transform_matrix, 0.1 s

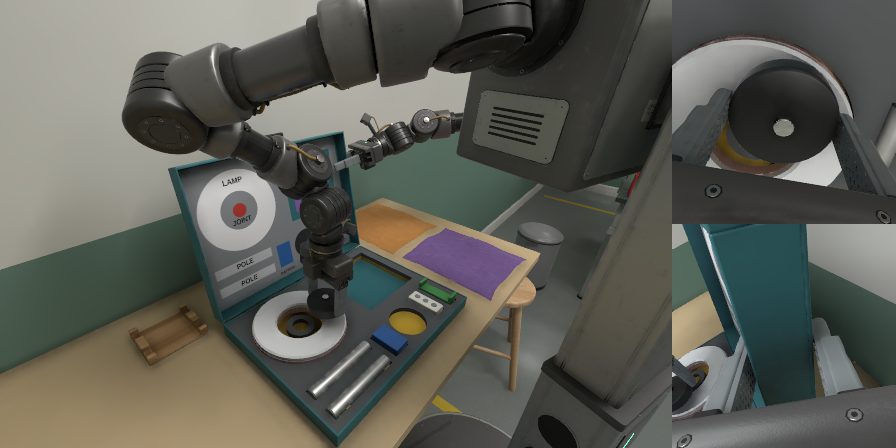R 554 156 261, 6 96 -26, 99 -9 -13, 40. L 264 331 78, 0 0 -100, -98 -22 0, 76. Base. Camera -225 582 546, 77 -43 -47, -48 -88 2
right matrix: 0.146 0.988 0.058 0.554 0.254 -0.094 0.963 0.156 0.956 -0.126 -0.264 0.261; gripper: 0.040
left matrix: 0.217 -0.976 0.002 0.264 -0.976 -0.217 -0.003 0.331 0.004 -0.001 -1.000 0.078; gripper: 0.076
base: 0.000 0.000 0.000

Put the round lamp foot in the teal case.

right matrix: 0.145 0.988 0.059 0.554 0.253 -0.094 0.963 0.156 0.956 -0.125 -0.264 0.261; gripper: 0.039
left matrix: 0.165 -0.986 0.002 0.260 -0.986 -0.165 -0.004 0.274 0.004 -0.001 -1.000 0.075; gripper: 0.069
